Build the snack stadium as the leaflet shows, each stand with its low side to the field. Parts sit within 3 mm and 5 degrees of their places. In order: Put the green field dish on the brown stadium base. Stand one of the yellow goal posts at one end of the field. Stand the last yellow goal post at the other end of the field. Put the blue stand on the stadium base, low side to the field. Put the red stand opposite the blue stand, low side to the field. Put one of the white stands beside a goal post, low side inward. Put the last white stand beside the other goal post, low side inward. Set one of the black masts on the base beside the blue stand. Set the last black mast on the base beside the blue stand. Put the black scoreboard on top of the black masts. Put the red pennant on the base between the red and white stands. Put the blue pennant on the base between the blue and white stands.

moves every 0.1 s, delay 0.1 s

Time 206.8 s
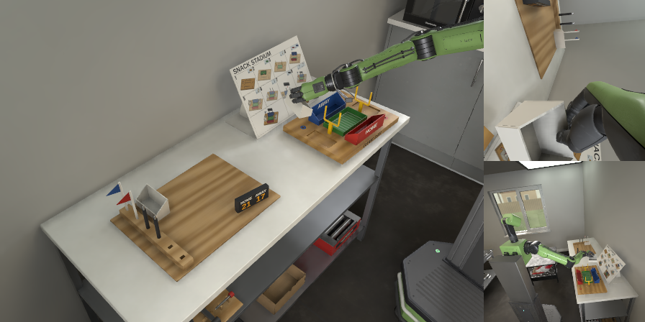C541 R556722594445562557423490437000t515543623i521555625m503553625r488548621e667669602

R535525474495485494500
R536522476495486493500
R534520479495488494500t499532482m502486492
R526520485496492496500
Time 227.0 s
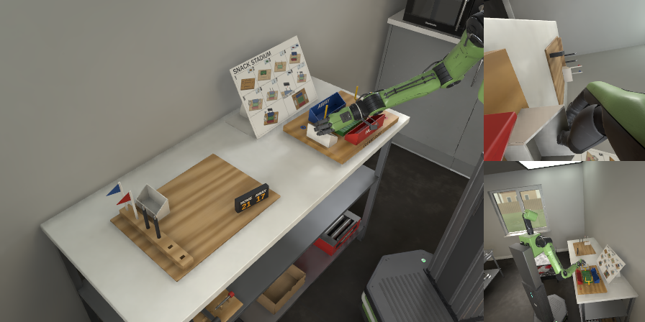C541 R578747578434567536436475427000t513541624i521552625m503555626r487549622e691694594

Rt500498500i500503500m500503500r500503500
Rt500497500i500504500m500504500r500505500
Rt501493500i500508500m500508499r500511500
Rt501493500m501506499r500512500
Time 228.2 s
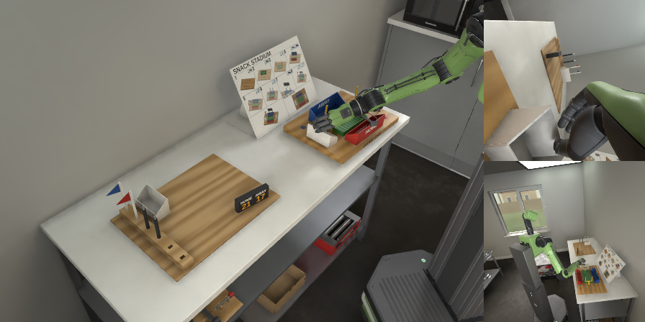C541 R578742578435568535435475428017t515531624i521563625m504563625r487564621e691692597

R482482516494509498500
R475486522493513498500
R473487525492515498500
R473484526492516499500
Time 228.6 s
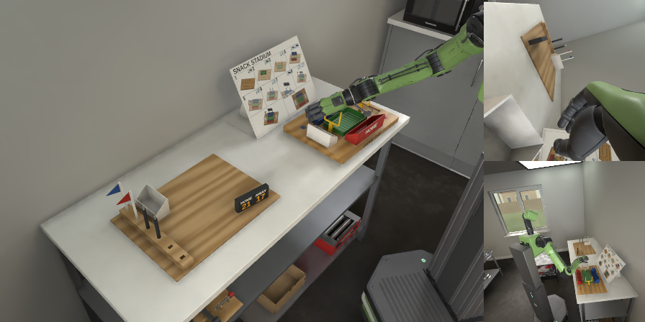C541 R570735586443573538425472441017t515531624i521563625m504563625r487564621e684687603

R474482527492517500500
R475481527492517501500
R477480526492516501500
R479479525491516502500
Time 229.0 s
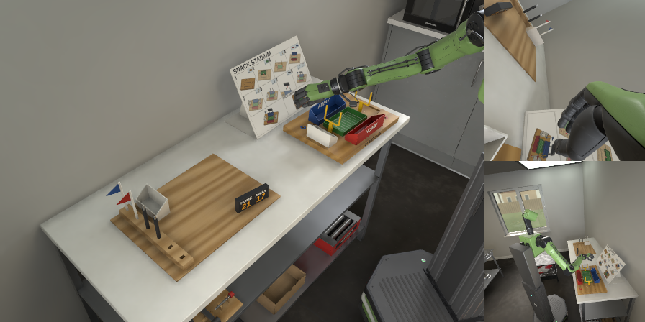C541 R560728597453578541413466465017t515531624i521563625m504563625r487564621e675685604

R480477526491516503500
R481476526492516503500
R483476525492516504500
R484475525492516504500
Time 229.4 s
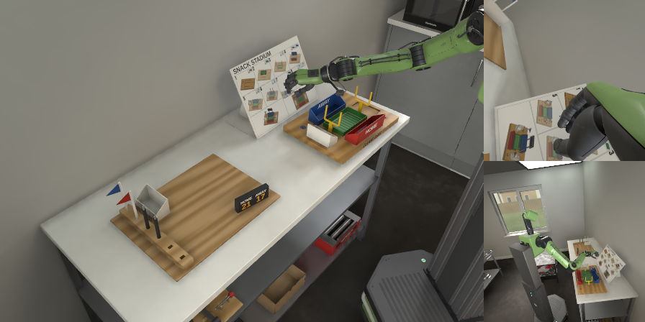C541 R553719608459582541409459491017t515531624i521563625m504563625r487564621e667683605

R486475525492515505500
R488474524491515506500
R489473525491515506500
R490472525492515506500
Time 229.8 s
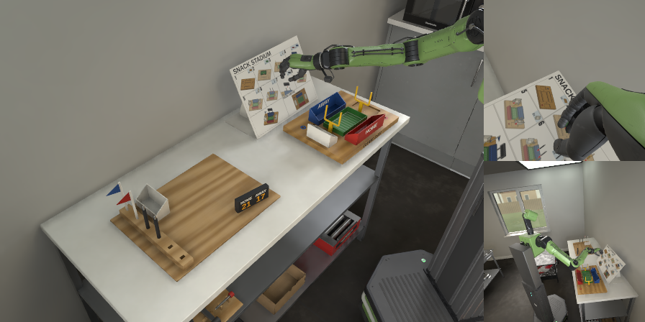C541 R547708618462584538413453517017t515531624i521563625m504563625r487564621e661679606

R492473524492515506500
R493473524492515507500
R495473524492515507500
R497473523492515508500
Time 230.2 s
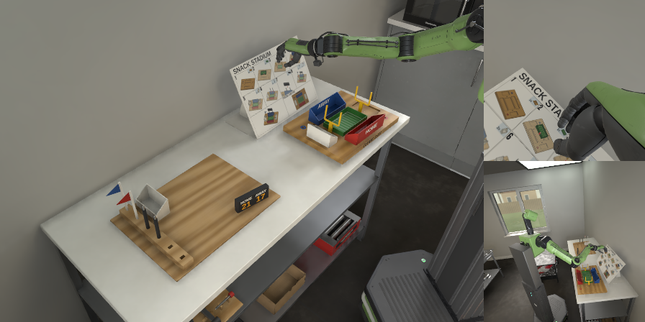C541 R543698628462585536424449541017t515531624i521563625m504563625r487564621e655675607

R498472522492515508500
R499473522492514508500
R500473522492514509500
R502474522492514509500
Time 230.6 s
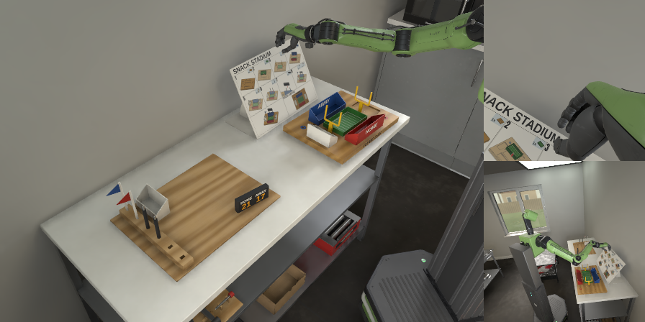C541 R542687637460585534442448562017t515531624i521563625m504563625r487564621e651671608

R503473521492514509500
R505474520493514509500
R506474520493514509500
R507474520493514509500
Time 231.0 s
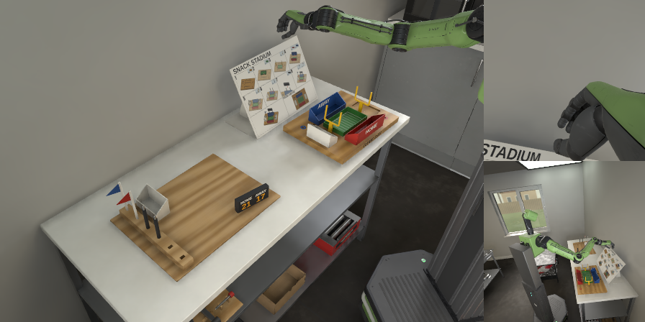C541 R543676646455583533463450578017t515531624i521563625m504563625r487564621e647666610

R507476519493514510500
R508476519493514510500
R509476519493514510500
R511477518493514510500
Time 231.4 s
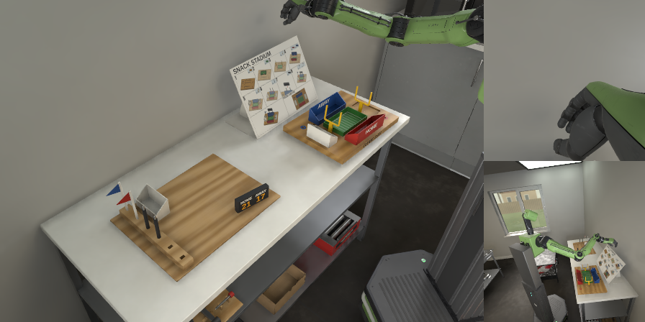C541 R546665655450580533487456589017t515531624i521563625m504563625r487564621e645661611

R512478517493514510500
R512478517493514510500
R513478517493514511500
R514479516494513511500
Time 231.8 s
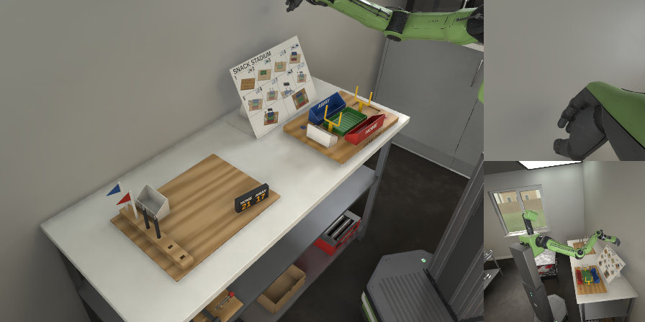C541 R550656662445576535512466593017t515531624i521563625m504563625r487564621e643656612

R515480516494513510500
R516480516494513510500
R516481514494514511500
R517482514493514511500
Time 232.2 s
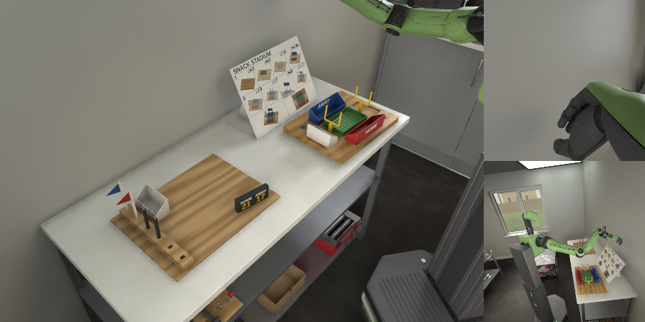C541 R556647669441570539535478591017t515531624i521563625m504563625r487564621e642652613

R518482514493514510500
R515486510495511508500
R508494504
hold
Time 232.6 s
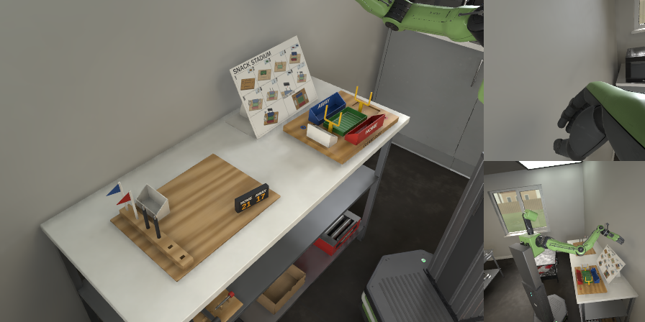C541 R562640674439566544552492585017t515531624i521563625m504563625r487564621e641648614

hold
hold
R508493505498506505500
R516487510495511509500
R520484512494514511500
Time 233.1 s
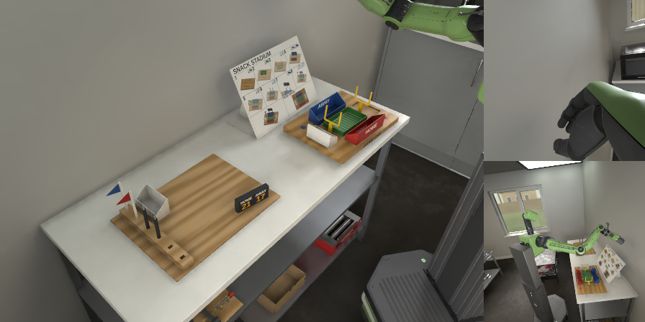C541 R565638676439564546557496582017t515531624i521563625m504563625r487564621e641647615

R521485511494514511500
R521487511494514510500
R521488510494514510500
R522488509494514510500
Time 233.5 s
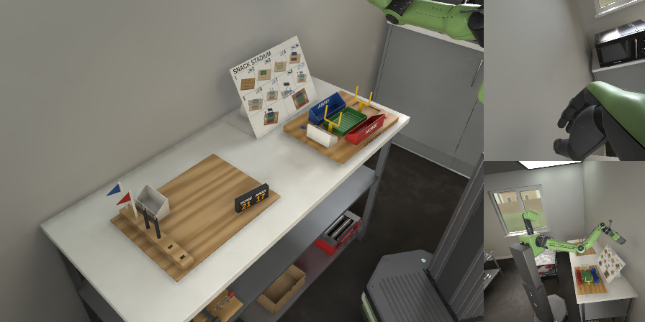C541 R573632681439559553572513568017t515531624i521563625m504563625r487564621e642642616

R523489509494514510500
R523489508494514510500
R523490507494514510500
R524491506494515510500
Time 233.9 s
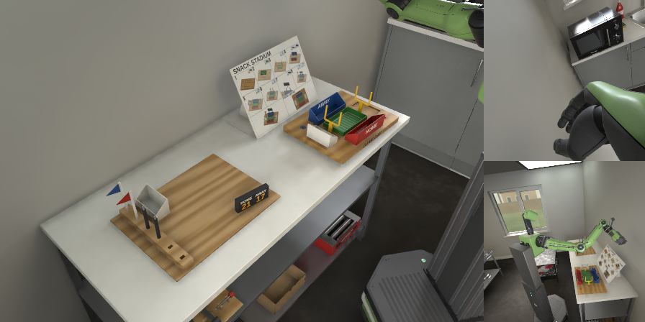C541 R583627685442555560581530550017t515531624i521563625m504563625r487564621e642638617

R524492505494515510500
R522494505495513509500
R518495504496511507500
R511497502498507504500
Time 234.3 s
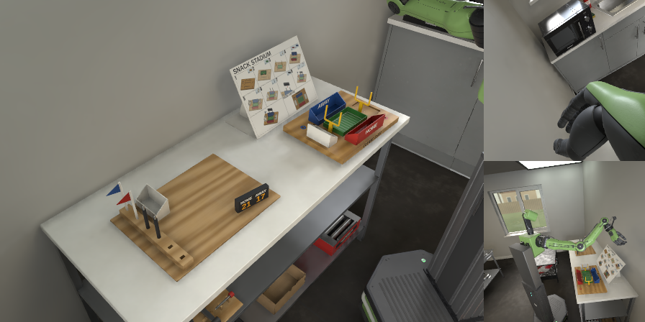C541 R592624688448553567584545530017t515531624i521563625m504563625r487564621e643635618

hold
R500500499
hold
hold
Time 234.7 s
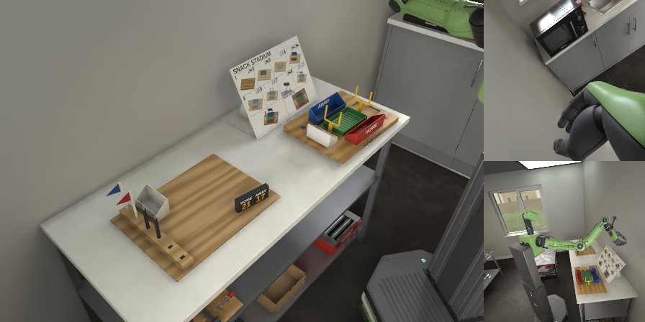C541 R594624689449553568584547526017t515531624i521563625m504563625r487564621e644634618

B504500505
B510500514
B518500527
R494501497 B525501539
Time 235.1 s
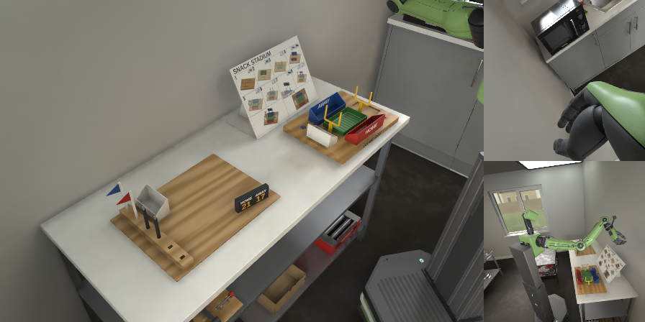C541 R589623686447552567583548528017t515531624i521563625m504563625r487564621e641634617

B532502550
R495501496 B538502558
B543503564
R499499498500500500500 B548503571
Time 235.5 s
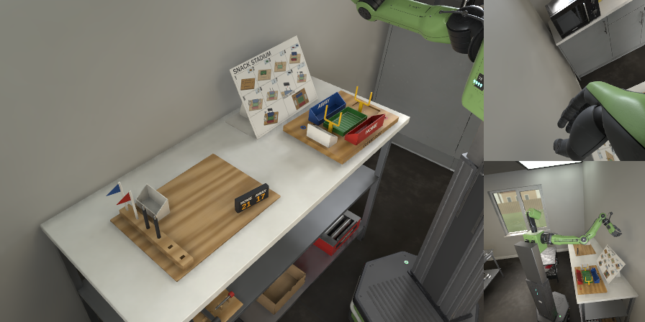C541 R549624663439553559579547540017t515531624i521563625m504563625r487564621e614634604

B552504576
B554505579
R499499496 B556505583
B557505582
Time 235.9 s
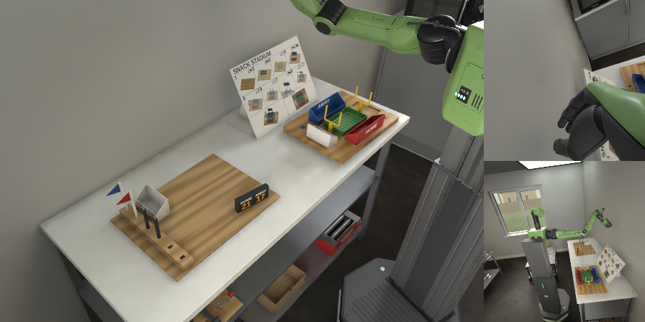C541 R495624617427553543567548557017t515531624i521563625m504563625r487564621e574634576

B556505580
B555505579
B553505574
B550504569
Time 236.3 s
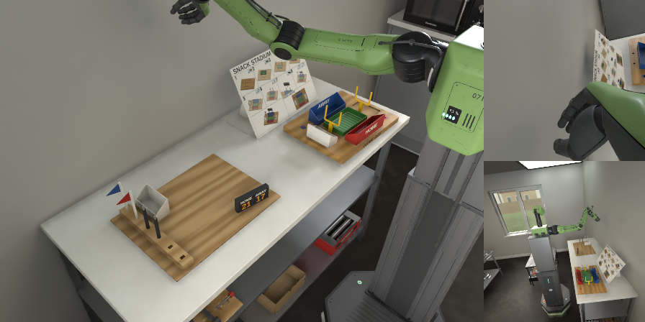C541 R452624556419553524552547571017t515531624i521563625m504563625r487564621e537634534

B545504563
R502499501 B540503555
B534503547
R503498504 B528502537
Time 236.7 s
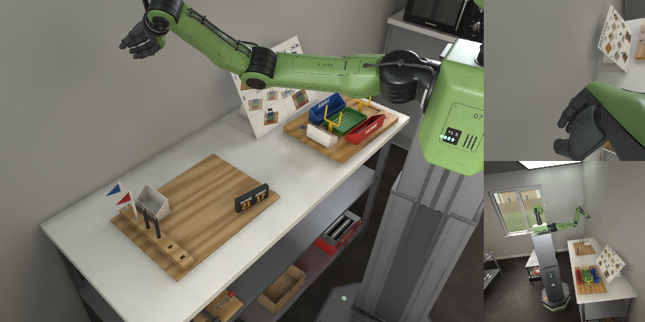C541 R428624502416553509538547580017t515531624i521563625m504563625r487564621e516634495

R502498504 B521502528
B514501517
R501499504 B506501510
R501499504 B501501508
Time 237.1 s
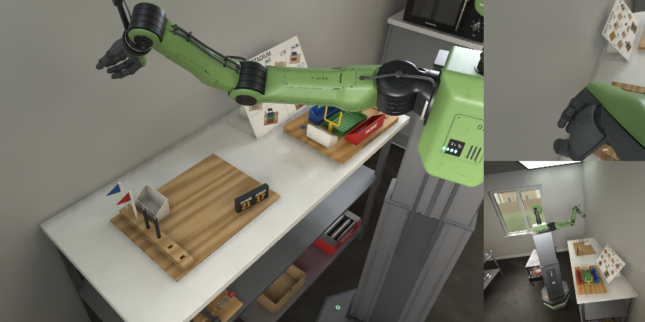C541 R422624479415553503532547582017t515531624i521563625m504563625r487564621e508634476

B499501515
B500501520
B500501514
hold
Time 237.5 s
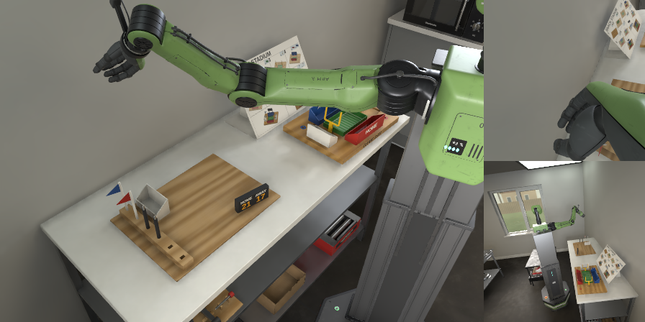C541 R421624473415553499529548583017t515531624i521563625m504563625r487564621e507634471

hold
hold
hold
hold
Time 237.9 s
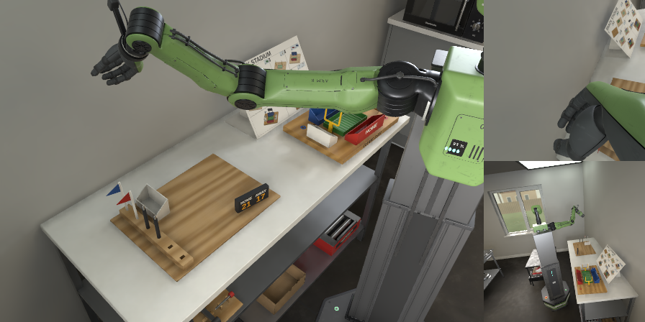C541 R421624472415553499529547583017t515531624i521563625m504563625r487564621e507634470

hold
hold
hold
hold
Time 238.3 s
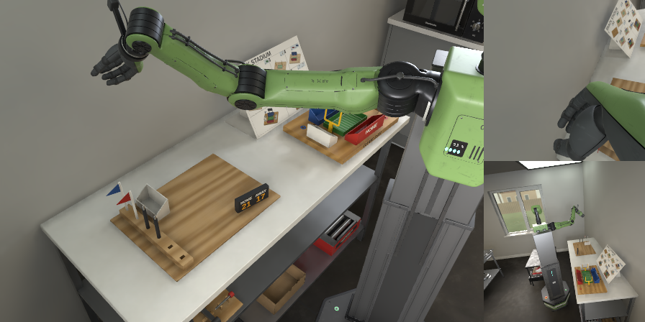C541 R421624472415553499529547583017t515531624i521563625m504563625r487564621e507634470

hold
R501501499 B500500500
R500504499e500505500
R500510500e500510500
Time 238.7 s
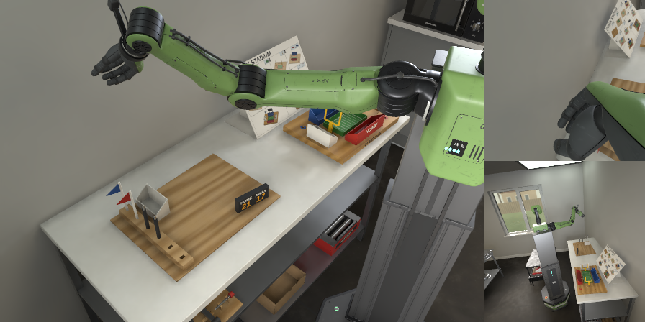C541 R421624472415553500529547583017t515531624i521563625m504563625r487564621e507634470

R501515500e500516500
R501520500e500520500
R500524500e500523500
R500528500e500524500
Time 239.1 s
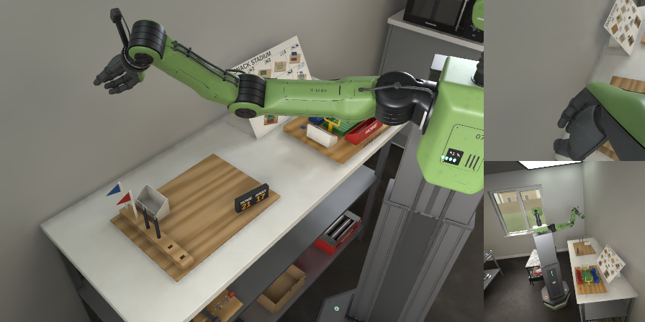C541 R421632472415553499529547583017t515531624i521563625m504563625r487564621e507640470

R501528500e500524500
R502525500e500523500
R502524501e500523500
R501523501e500522500
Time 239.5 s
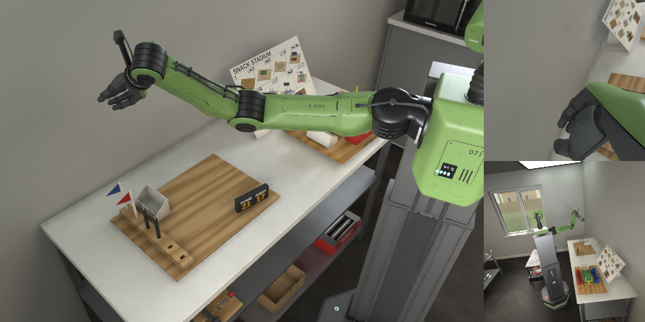C541 R421643472415553500530547583017t515531624i521563625m504563625r487564621e507651470

R501523501e500522500
R501522500e500522500
R502524500e500523500
R502524500e500523500
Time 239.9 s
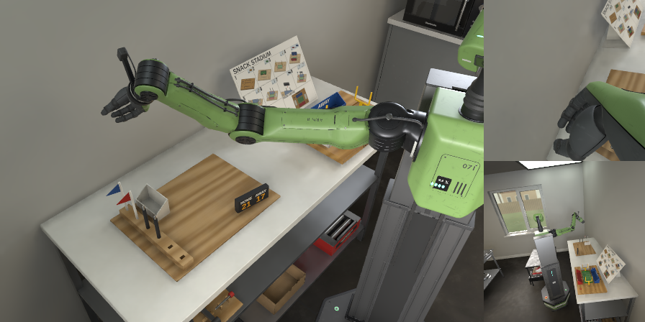C541 R421653472415553500529547583017t515531624i521563625m504563625r487564621e507660470

R501523500e500523500
R501523500e500522500
R501524500e500523500
R501524500e500523500
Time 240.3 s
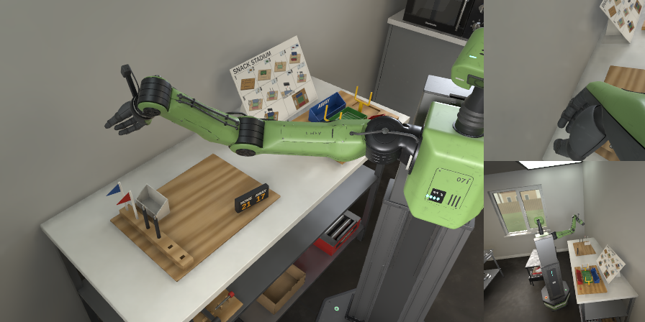C541 R421663472415553500529547583017t515531624i521563625m504563625r487564621e507670470

R501524501e500523500
R502523501e500523500
R502522501e500522500
R501520500e500522500
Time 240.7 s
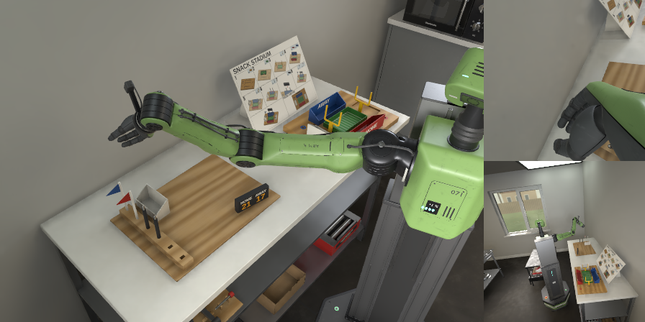C541 R421673472415553500530547583017t515531624i521563625m504563625r487564621e507680470

R501516500e500519500
R501510500e500513500
R501504500
hold
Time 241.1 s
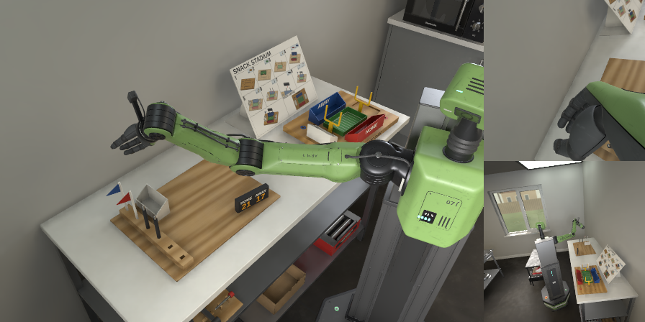C541 R421678472415553499529547583017t515531624i521563625m504563625r487564621e507688470

hold
hold
R498516500502502497500
R497532501503504494500
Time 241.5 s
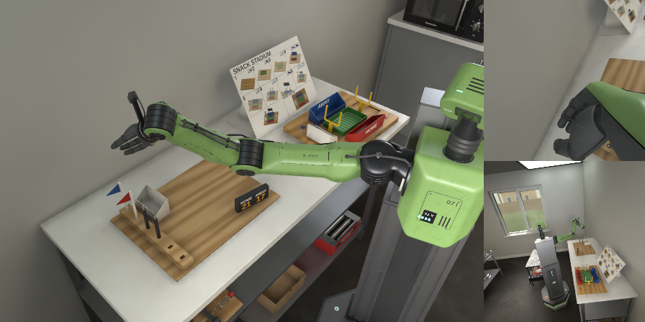C541 R421679472415553500529547583017t515531624i521563625m504563625r487564621e507688470

R497543503505506492500
R499547507506507491500
R502549510507507490500
R505549512507507490500
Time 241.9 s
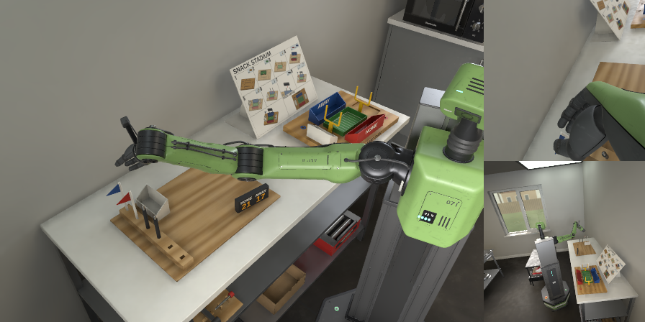C541 R420698475423562511541536583017t515531624i521563625m504563625r487564621e507693469

R507548515507508491500
R509546517508508492500
R512545520508508492500
R514543522508508492500
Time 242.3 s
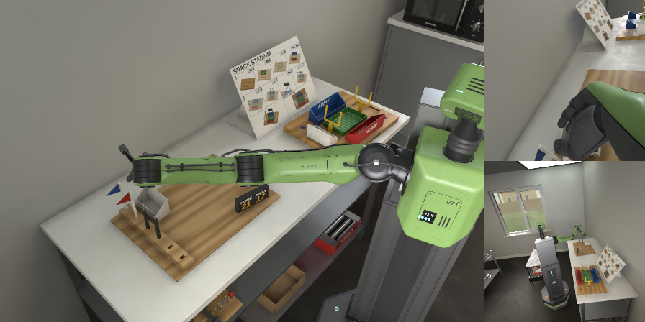C541 R424718482433569527555521581017t515531624i521563625m504563625r487564621e508699469

R515541524509508492500
R516537525509508493500
R516531523508507494500
R514523519506506496500
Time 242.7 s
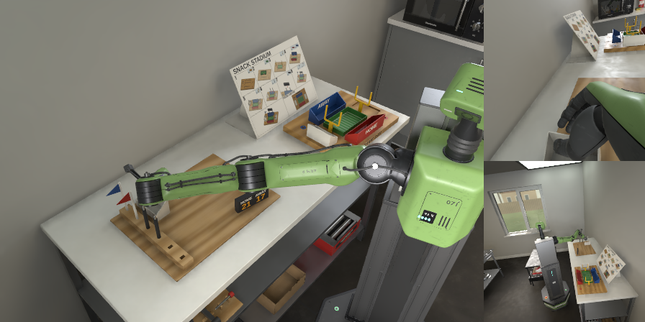C541 R430735493445571543565504576017t515531624i521563625m504563625r487564621e510705470

R509513511503504498500
R503504503501501499500
hold
hold
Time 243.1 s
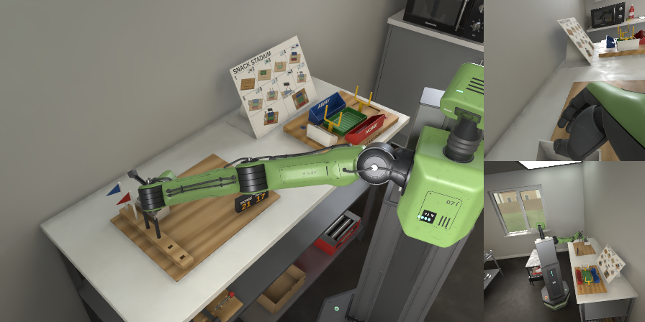C541 R433740497449571549568499573017t515531624i521563625m504563625r487564621e511707471

R501506500
R501513501
R501517501
R501517500
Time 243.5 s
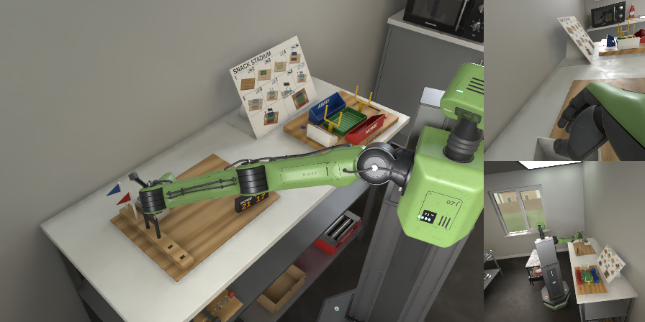C541 R433743497449571549568499573017t515531624i521563625m504563625r487564621e511708470

R500516499500499501500
R500514500
R500509500
hold
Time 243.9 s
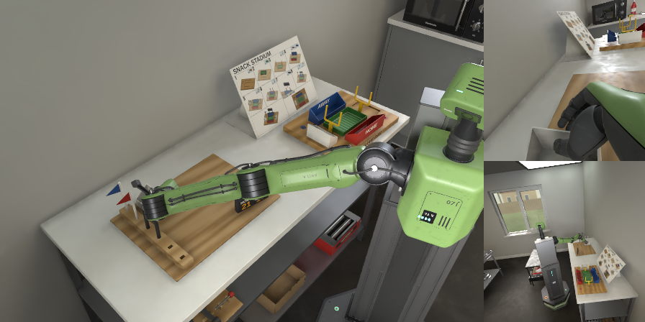C541 R433750497448570548568499574017t515531624i521563625m504563625r487564621e512711469

hold
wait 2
Rt500503500i500497500m500497500r500496500
Ri500496500m500496500r500495500
Rt500503500m500496500r500495500
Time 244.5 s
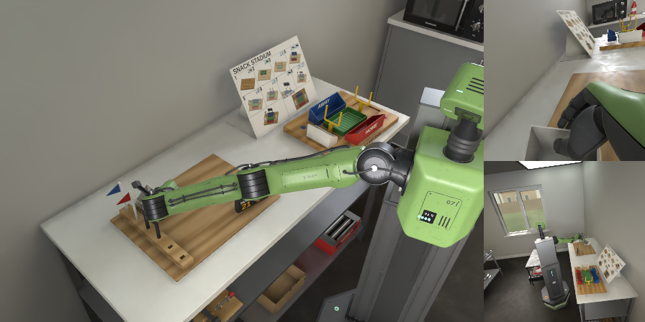C541 R433750497448571548568499574014t515532624i521562625m504562625r487562622e512712469

Rt500503500i500496500m500496500r500495500
Rt500503500i500496500m500496500r500495500
Rt500503500i500496500m500496500r500495500
Rt500503500i500496500m500496500r500495500
